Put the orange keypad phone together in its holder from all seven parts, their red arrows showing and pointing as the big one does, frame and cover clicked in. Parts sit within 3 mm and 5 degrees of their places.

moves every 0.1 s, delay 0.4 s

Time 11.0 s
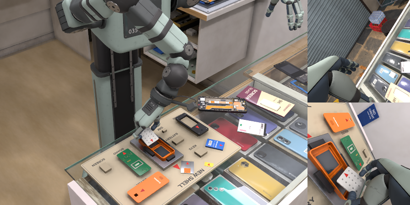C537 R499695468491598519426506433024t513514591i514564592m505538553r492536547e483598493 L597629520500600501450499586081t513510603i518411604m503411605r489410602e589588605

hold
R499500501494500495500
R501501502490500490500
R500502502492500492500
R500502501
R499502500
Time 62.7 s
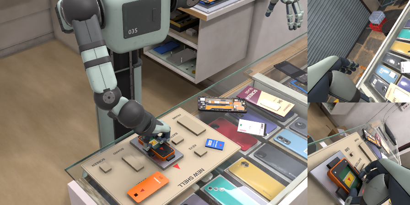C537 R506700460501600498573501568016t514519590i514559591m505537563r492534556e459602478 L597629520500600501450499586081t513510603i518411604m503411605r489410602e589588605

R498513500t500501501
R498512500t500504501i500497501m500500498r500500499
R498508500t501507500i501494500m500500497r500500497
R498503500t501508499i501492499
R498498500t501507499m500500497
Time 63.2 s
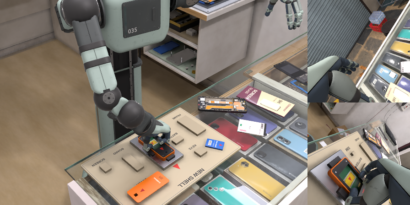C537 R506700460501600497573501568015t514520589i514559589m505537563r492534556e459603478 L596629520500600501450499586081t513510603i518411604m503411605r489410602e589588605

R498492501t500503500i500498500m500500497r500500498
R498487502t500493503i499507503m500500502r500500503
R498486503t499492503m500500502e494493501
R499492502m500500504
hold
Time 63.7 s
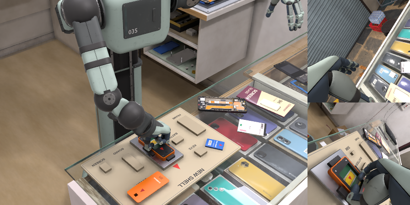C537 R506700460500600498573501568004t515528588i515552588m505537558r492534552e459601479 L597629519500600501450499586081t513510603i518411604m503411605r489410602e589588605

Rt500499500
hold
R499499501
Re490502497
Re482504494
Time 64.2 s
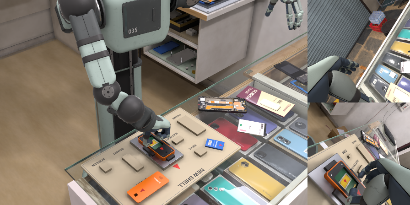C537 R506696460500600498573501568015t514520591i514559591m505537562r492534556e457599479 L597629520500600501450499586081t513510603i518411604m503411605r489410602e589588605

Re479506493
Re479508492
Re480510492
Re482511493
R500499501499499500500e484513493
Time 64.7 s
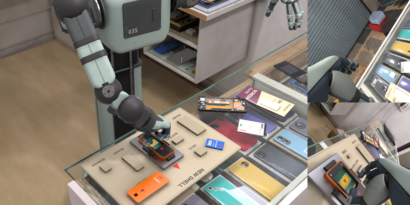C537 R506696460500600498574501568015t514520591i514559592m505537562r492534556e451600478 L597629520500600501450499586081t513510603i518411604m503411605r489410602e589588605

Re485514493
R500498501500504500500t500497500i500503500
R502497501500514500500t499493500i499506500
R507495502500523500500i499506500
R512495503500530500500
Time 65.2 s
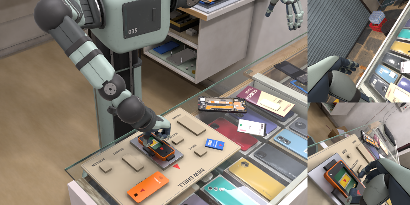C537 R506696460501600498573501568015t514520591i514559592m505537562r492534556e441605474 L597629520500600501450499586081t513510603i518411604m503411605r489410602e589588605

R517496504500534500500e490502500
R521496505500535500500e497503499
R522497505501535500500e506500500
R523498504501535500500e515497500
R523499504500535500500
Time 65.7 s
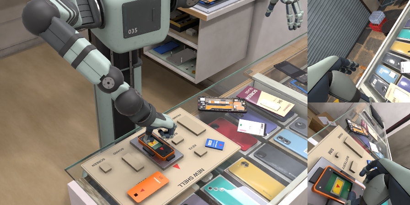C537 R511694461500600498595501532025t513513591i513565592m505537562r492534556e434605474 L596629520500600501450499586081t513510603i518411604m503411605r489410602e589588605

R523499504500535500500
R523500505500535500500
R523500504500535500500
R523500504500535500500
R523500504500536499500e553500515
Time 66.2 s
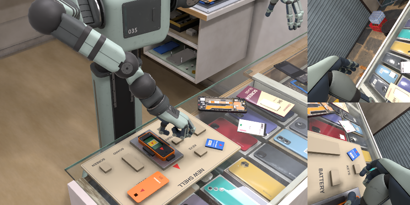C537 R523694463499600500595501469025t513513591i513565591m505537562r492534556e442603475 L597629520500600501450499586081t513510603i518411604m503411605r489410602e589588605

R522500504499536499500e554505518
R522500503499536500500
R522502503500535500500
R522504503500535500500
R521507503499536500500
